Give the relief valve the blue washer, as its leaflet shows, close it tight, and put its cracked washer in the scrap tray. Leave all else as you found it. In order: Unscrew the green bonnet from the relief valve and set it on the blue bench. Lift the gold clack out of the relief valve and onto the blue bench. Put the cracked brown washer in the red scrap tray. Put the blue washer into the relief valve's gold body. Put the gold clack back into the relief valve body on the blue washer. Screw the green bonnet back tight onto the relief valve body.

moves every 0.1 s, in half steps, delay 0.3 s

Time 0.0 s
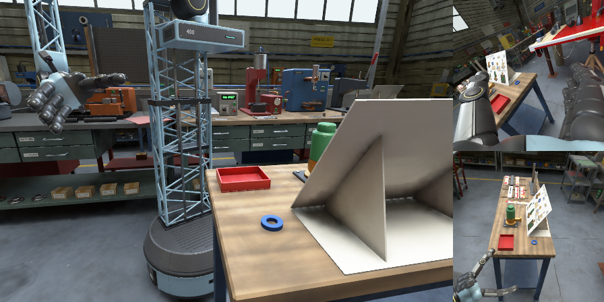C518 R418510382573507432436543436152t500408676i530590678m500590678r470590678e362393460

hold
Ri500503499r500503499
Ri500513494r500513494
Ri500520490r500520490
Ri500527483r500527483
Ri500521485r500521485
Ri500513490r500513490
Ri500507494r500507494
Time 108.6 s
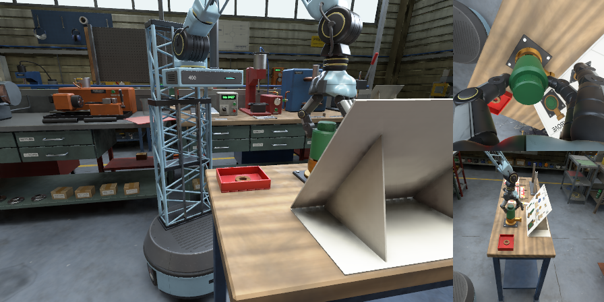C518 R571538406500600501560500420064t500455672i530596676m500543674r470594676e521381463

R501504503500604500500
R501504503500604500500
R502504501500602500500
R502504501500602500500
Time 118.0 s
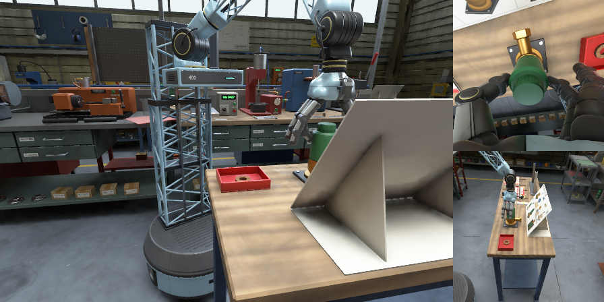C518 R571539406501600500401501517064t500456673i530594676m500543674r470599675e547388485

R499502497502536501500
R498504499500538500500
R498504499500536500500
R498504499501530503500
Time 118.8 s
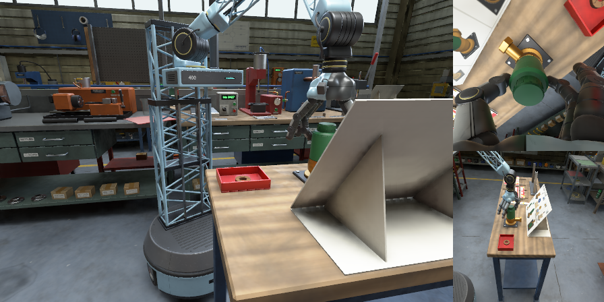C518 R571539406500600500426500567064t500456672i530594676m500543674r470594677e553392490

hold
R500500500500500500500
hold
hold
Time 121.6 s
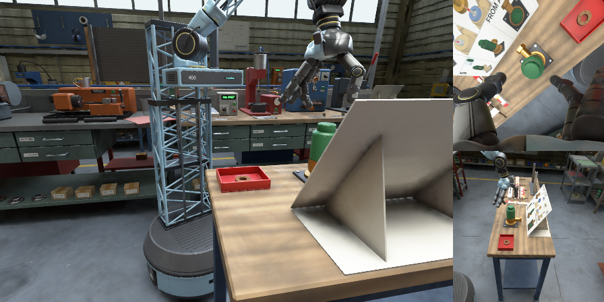C518 R570511407505597476425520563089t500442676i530624658m500555679r470624658e543373509

R478472529465488502500i500503497
R474484536464490504500
R469494542465490502500
R469502542470492502500
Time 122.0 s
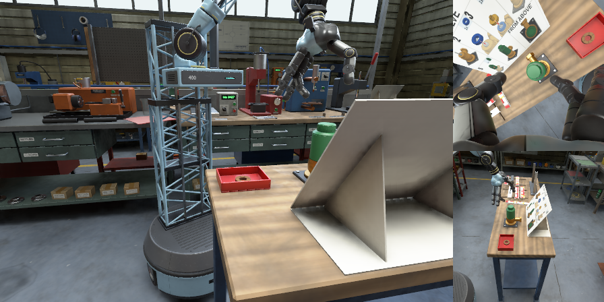C518 R568502411510588453420535548089t500442676i530624658m500555679r470624657e536363523

R470504536476494503500
R481504528482496504500
R487502520487498502500
R491500509
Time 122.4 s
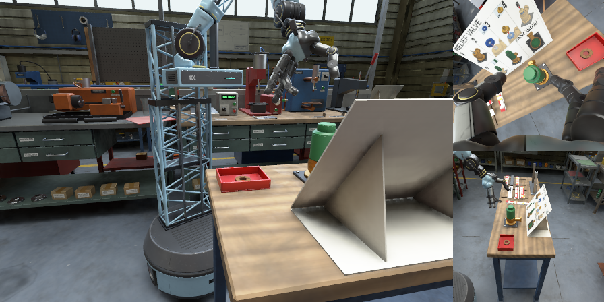C518 R561500419513574434416544533089t500442676i530625657m500555679r470624657e531358533

hold
hold
hold
hold
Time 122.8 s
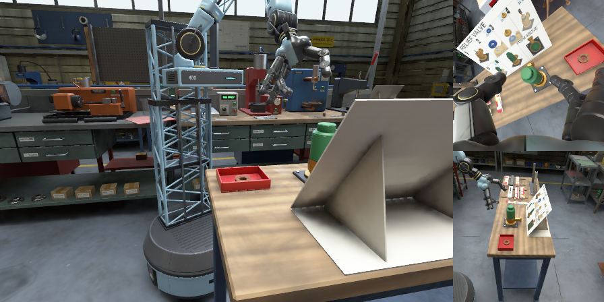C518 R558500422514569429415545528089t500442676i530625657m500555679r470624657e531358537

hold
hold
hold
hold
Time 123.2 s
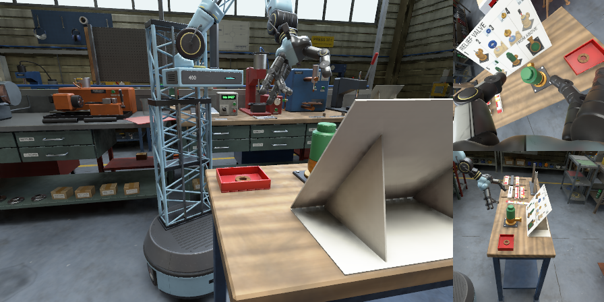C518 R559500422513569429415545528089t500442676i530625657m500555679r470624657e531358538

hold
hold
hold
hold
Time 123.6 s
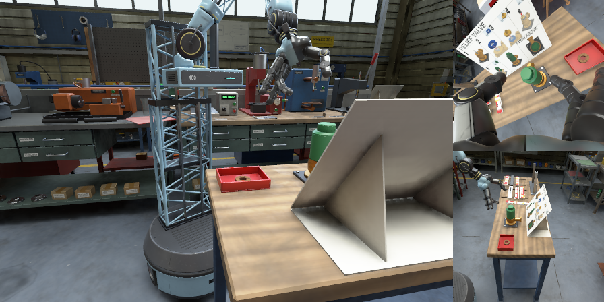C518 R559500422513569429415545528089t500442676i530625657m500555679r470624657e532358538

hold
hold
hold
hold
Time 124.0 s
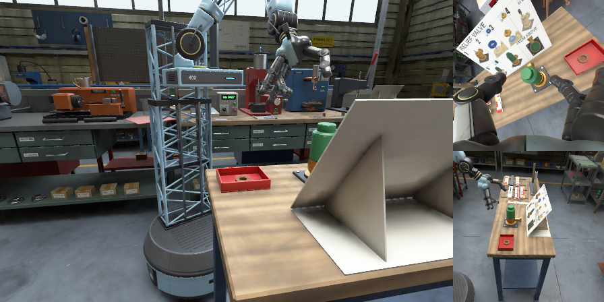C518 R559500422513569429415545528089t500442676i530625657m500555679r470624657e532358538

done
